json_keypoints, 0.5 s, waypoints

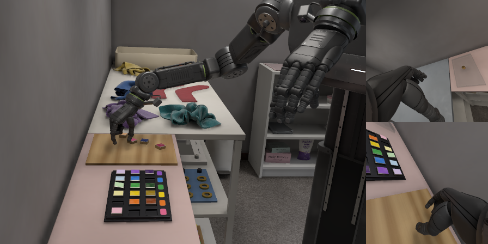R 330 -563 52, 0 1 -100, 100 -8 0, 23, tips 13 14 104, 13 64 105, 5 36 62, -9 34 55, -18 33 50. L 465 122 360, 0 0 -100, -100 0 0, 81, tips 13 10 103, 18 -89 104, 3 -90 105, -11 -90 102, -24 -88 86. Base. Camera 967 425 519, -64 -70 -32, -75 66 5
{"right": {"points": [330.1, -563.7, 172.5, 308.7, -560.9, 52.5, 351.8, -564.4, 52.5], "thumb": [13.0, 14.4, 104.3], "index": [13.0, 64.2, 105.1], "middle": [5.3, 36.1, 62.1], "ring": [-8.6, 34.0, 55.5], "little": [-18.1, 32.8, 50.2]}, "left": {"points": [465.0, 121.4, 480.2, 414.3, 121.5, 360.3, 514.9, 121.6, 360.0], "thumb": [12.6, 10.3, 103.3], "index": [17.7, -89.1, 104.2], "middle": [3.3, -89.6, 105.2], "ring": [-10.5, -90.1, 102.1], "little": [-23.7, -87.9, 85.7]}, "base": [0.0, 0.0, 0.000]}

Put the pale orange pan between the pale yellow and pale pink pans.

{"right": {"points": [261.6, -662.1, 170.1, 245.1, -648.5, 50.0, 278.2, -676.2, 50.1], "thumb": [13.1, 14.9, 104.3], "index": [13.1, 63.7, 105.1], "middle": [5.4, 36.2, 62.2], "ring": [-8.7, 34.2, 54.9], "little": [-17.3, 32.9, 49.5]}, "left": {"points": [464.9, 121.4, 480.2, 414.2, 121.5, 360.3, 514.8, 121.7, 360.1]}, "base": [-0.1, 0.1, 0.000]}
